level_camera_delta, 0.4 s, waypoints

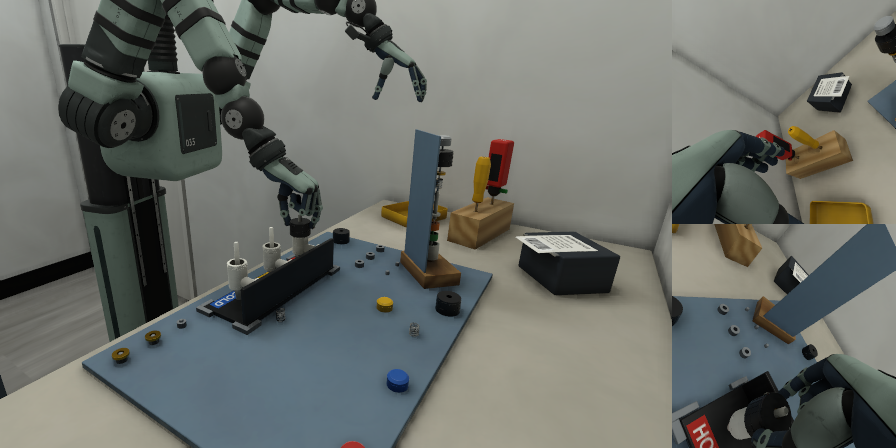R -59 242 671, -1 100 0, 97 1 -26, 20, tips 12 17 104, 13 62 105, 5 38 54, -9 36 48. L 139 34 931, 0 100 0, -96 0 27, 81, tips 13 10 103, 18 -89 104, 3 -89 105, -11 -90 102. Base. Camera 352, 1 34 94, 100 -2 0

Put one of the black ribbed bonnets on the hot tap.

R501501500499595500485t502507499i501492499m500499500r500500500 L500500499500500500500 B500500500
